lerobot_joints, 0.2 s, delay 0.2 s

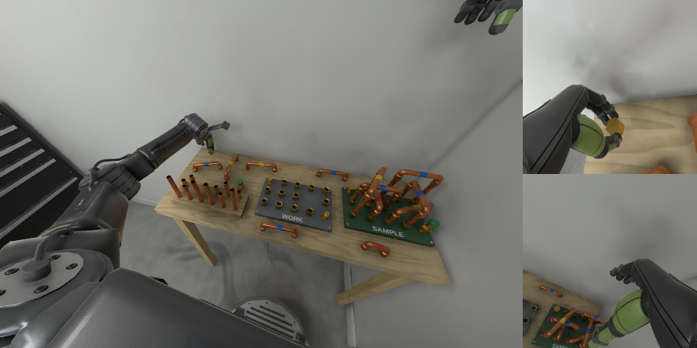R joints 129 26 -82 60 -94 99 -144, 551 -180 522, 0 0 -100, 100 -4 0, 96, tips 15 -12 123, 21 106 124, 4 106 125, -13 107 122, -28 104 102. L joints 55 49 -52 69 37 -66 51, 620 452 37, 1 0 -100, -84 -55 -1, 19, tips 15 -29 124, 24 -64 125, 6 -62 125, -10 -41 57, -21 -40 52. Torso joints 456. Base. Camera 99 27 558, 64 22 -74, 32 -95 0
{"right_j1.pos": 128.8, "right_j2.pos": 25.8, "right_j3.pos": -82.0, "right_j4.pos": 60.2, "right_j5.pos": -94.1, "right_j6.pos": 99.3, "right_j7.pos": -144.2, "right_grip.pos": 100, "right_thumb_x.pos": 15.0, "right_thumb_y.pos": -12.0, "right_thumb_z.pos": 123.1, "right_index_x.pos": 21.1, "right_index_y.pos": 105.6, "right_index_z.pos": 124.2, "right_middle_x.pos": 4.0, "right_middle_y.pos": 106.3, "right_middle_z.pos": 125.3, "right_ring_x.pos": -12.5, "right_ring_y.pos": 106.7, "right_ring_z.pos": 121.6, "right_little_x.pos": -28.2, "right_little_y.pos": 104.4, "right_little_z.pos": 102.2, "left_j1.pos": 55.4, "left_j2.pos": 48.8, "left_j3.pos": -51.6, "left_j4.pos": 68.6, "left_j5.pos": 37.4, "left_j6.pos": -65.8, "left_j7.pos": 51.1, "left_grip.pos": 20, "left_thumb_x.pos": 14.9, "left_thumb_y.pos": -28.8, "left_thumb_z.pos": 124.1, "left_index_x.pos": 24.1, "left_index_y.pos": -63.7, "left_index_z.pos": 125.5, "left_middle_x.pos": 5.6, "left_middle_y.pos": -62.1, "left_middle_z.pos": 125.3, "left_ring_x.pos": -9.6, "left_ring_y.pos": -40.9, "left_ring_z.pos": 57.3, "left_little_x.pos": -21.4, "left_little_y.pos": -40.2, "left_little_z.pos": 52.3, "t1.pos": 456.3, "forward.pos": 0.0, "left.pos": 0.0, "turn_left.pos": 0.0}

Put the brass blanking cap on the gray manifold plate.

{"right_j1.pos": 128.8, "right_j2.pos": 25.7, "right_j3.pos": -82.0, "right_j4.pos": 60.2, "right_j5.pos": -94.1, "right_j6.pos": 99.3, "right_j7.pos": -144.2, "right_grip.pos": 100, "right_thumb_x.pos": 14.9, "right_thumb_y.pos": -12.0, "right_thumb_z.pos": 123.1, "right_index_x.pos": 21.1, "right_index_y.pos": 105.6, "right_index_z.pos": 124.3, "right_middle_x.pos": 3.9, "right_middle_y.pos": 106.3, "right_middle_z.pos": 125.3, "right_ring_x.pos": -12.6, "right_ring_y.pos": 106.7, "right_ring_z.pos": 121.6, "right_little_x.pos": -28.2, "right_little_y.pos": 104.3, "right_little_z.pos": 102.2, "left_j1.pos": 54.5, "left_j2.pos": 47.6, "left_j3.pos": -51.7, "left_j4.pos": 85.1, "left_j5.pos": 34.5, "left_j6.pos": -77.2, "left_j7.pos": 58.5, "left_grip.pos": 5, "left_thumb_x.pos": 17.1, "left_thumb_y.pos": -45.6, "left_thumb_z.pos": 118.6, "left_index_x.pos": 22.3, "left_index_y.pos": -54.0, "left_index_z.pos": 122.6, "left_middle_x.pos": 5.8, "left_middle_y.pos": -53.5, "left_middle_z.pos": 122.4, "left_ring_x.pos": -10.6, "left_ring_y.pos": -41.8, "left_ring_z.pos": 56.5, "left_little_x.pos": -21.7, "left_little_y.pos": -41.9, "left_little_z.pos": 50.7, "t1.pos": 456.3, "forward.pos": 0.0, "left.pos": -0.1, "turn_left.pos": 0.0}
